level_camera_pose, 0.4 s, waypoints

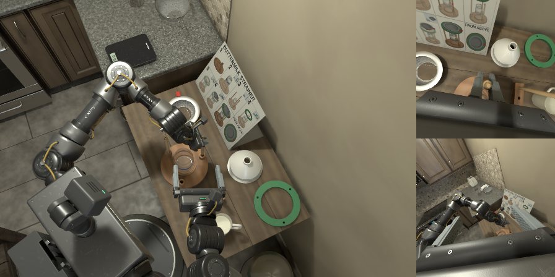R -6 946 298, -12 29 95, 98 18 6, 110. L 23 1367 565, 49 85 18, 36 -1 -93, 13. Base. Camera 1592, 3 92 39, 100 -3 0
R499736325488529595598518506110 L506842391549585518536499407013 B500500500

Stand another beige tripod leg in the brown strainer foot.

R499736324 L506845391549585519536500407000
